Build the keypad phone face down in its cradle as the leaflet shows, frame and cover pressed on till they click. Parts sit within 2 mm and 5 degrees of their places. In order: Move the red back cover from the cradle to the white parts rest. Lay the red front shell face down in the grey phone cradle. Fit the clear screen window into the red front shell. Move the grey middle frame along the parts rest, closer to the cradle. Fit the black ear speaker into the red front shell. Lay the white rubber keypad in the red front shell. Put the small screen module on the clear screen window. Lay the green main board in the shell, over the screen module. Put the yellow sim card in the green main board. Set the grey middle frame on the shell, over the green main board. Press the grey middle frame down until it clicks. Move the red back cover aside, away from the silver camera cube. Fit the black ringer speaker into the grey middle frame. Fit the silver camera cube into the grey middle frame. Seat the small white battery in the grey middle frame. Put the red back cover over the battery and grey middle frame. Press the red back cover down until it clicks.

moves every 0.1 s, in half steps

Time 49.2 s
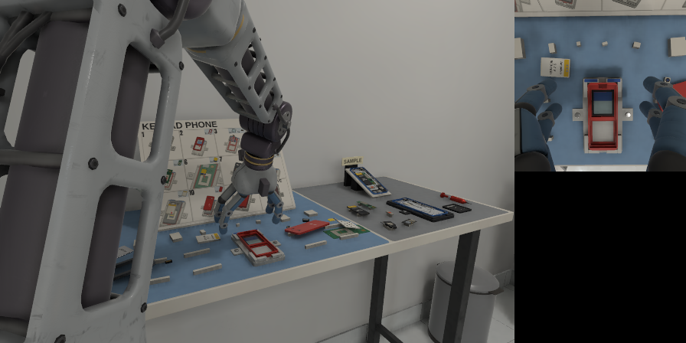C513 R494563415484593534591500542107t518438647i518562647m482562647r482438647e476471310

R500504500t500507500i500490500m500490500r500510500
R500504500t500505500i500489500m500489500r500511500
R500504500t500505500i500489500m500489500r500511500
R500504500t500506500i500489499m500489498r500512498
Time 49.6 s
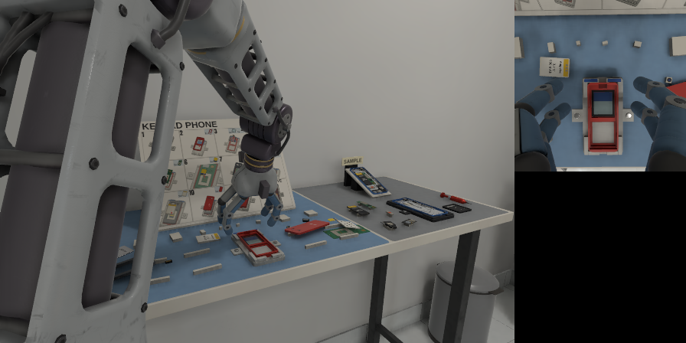C513 R494564415484593534591500542087t518446647i518549647m482549647r482451647e476471310

R499504502500502500500t500507500i500489494m500489494r500512494
R499504502t500508500i500489489m500488489r500511489
Rt500508497i500490486m500489486r500510486
Rt500509493i500496493m500496493r500504493
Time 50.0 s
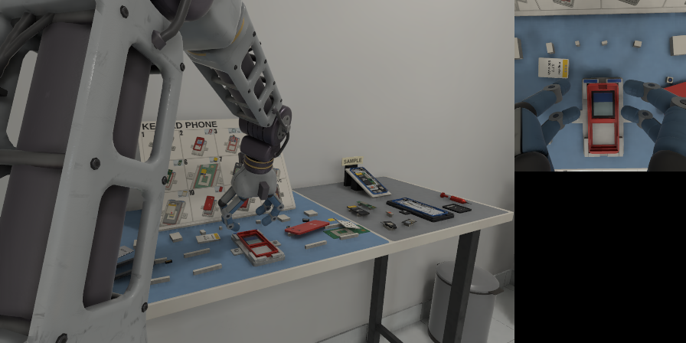C513 R494564416485593534591500541062t518456645i518534634m482533634r482467634e476471311

Rt500509491i500496494m500496495r500504495
Rt500509488i500497497
Rt500506493
Rt500502496m500499499r500501499
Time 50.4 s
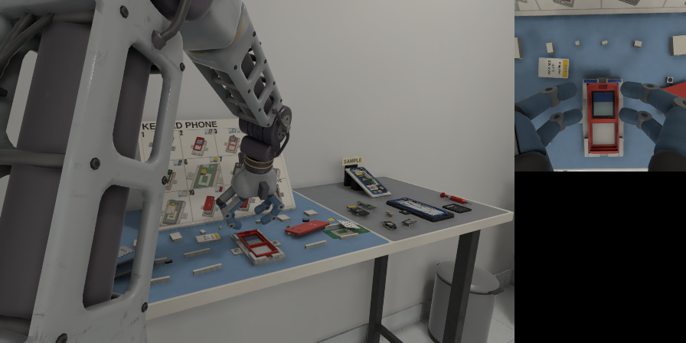C513 R494564416485593534591500541048t518467633i518531631m482531631r482469631e476471311

Rt500501497
Rt500503498
R497500498500498500500t500501502i500496499m500496499r500504499
R485500490501496498500t500501500i500498500m500498500r500502500
